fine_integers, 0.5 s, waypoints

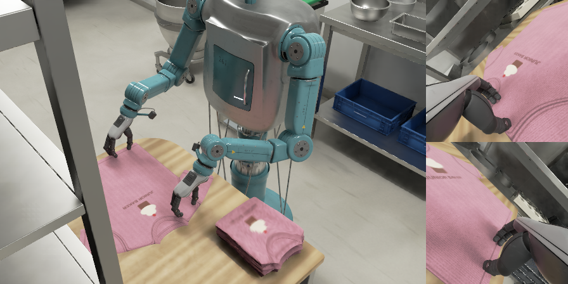R 499 -193 820, 0 0 -100, 100 1 0, 45, tips 15 17 124, 21 77 125, 4 77 125. L 499 184 820, 0 0 -100, -100 -1 0, 45, tips 15 -17 124, 21 -77 126, 4 -77 125. Base. Camera 1082 957 1848, -52 -58 -62, -74 67 0
49881,-19258,82034,-22137,-22267,-54,4510,1508,1669,12430,2106,7655,12534,417,7702,12517,49906,18405,82042,22311,-22108,-23,4499,1534,-1676,12425,2104,-7658,12553,426,-7691,12531,0,0,0

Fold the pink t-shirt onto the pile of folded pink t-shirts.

49911,-19240,81593,-22135,-22269,-59,4531,1523,1655,12430,2100,7631,12537,418,7723,12522,49942,18411,81585,22218,-22203,-28,4550,1557,-1660,12429,2101,-7680,12555,426,-7711,12536,-5,1,0
